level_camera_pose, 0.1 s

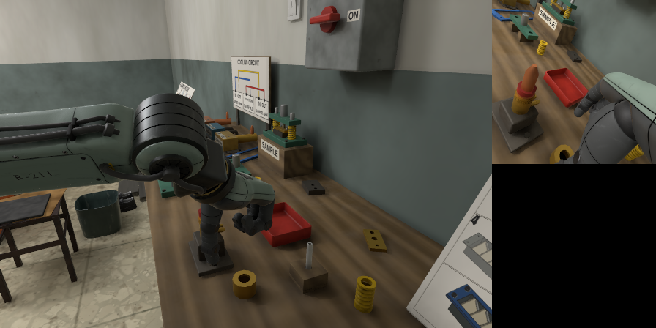R -28 294 424, -6 99 14, 64 -7 76, 54, tips 19 6 149, 19 104 150, 8 53 90, -13 49 79. Camera 396, -1 35 94, 100 3 0
R493574356494599514564493576054t500500500i500500500m500500500r500500500

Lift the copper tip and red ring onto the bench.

R490569358490597524572491568040t500511500i500490500
